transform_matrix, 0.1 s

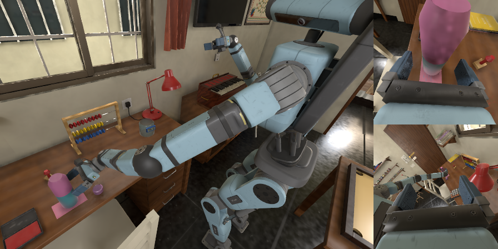R 553 -114 623, 20 98 -7, 87 -21 -44, 94. L 581 758 107, 5 93 -37, 100 -6 -2, 94. Camera -44 781 813, 50 -63 -59, -73 -67 10
right matrix: 0.441 0.874 0.202 0.553 -0.027 -0.212 0.977 -0.114 0.897 -0.437 -0.070 0.623; gripper: 0.094
left matrix: 0.042 0.998 0.051 0.581 0.373 -0.063 0.926 0.758 0.927 -0.020 -0.374 0.107; gripper: 0.094

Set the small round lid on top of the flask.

right matrix: 0.441 0.874 0.203 0.552 -0.027 -0.212 0.977 -0.115 0.897 -0.437 -0.070 0.623
left matrix: 0.113 0.987 0.114 0.579 0.446 -0.153 0.882 0.730 0.888 -0.049 -0.457 0.112
